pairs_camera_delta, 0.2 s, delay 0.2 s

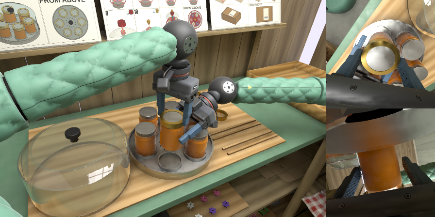R 29 66 647, -76 59 -26, 58 45 -67, 83. L 28 20 616, -3 84 54, -82 -33 47, 71. Base. Camera 559, 3 -84 -54

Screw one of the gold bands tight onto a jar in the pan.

R: position x=+4 y=-2 z=+2 rotation rx=-0.1 ry=-0.7 rz=-0.5 grip=+10 | L: position x=+0 y=-1 z=-1 rotation rx=+0.0 ry=+0.3 rz=+0.3 grip=-13 | base forward=+0 left=+0 turn_left=+0.0
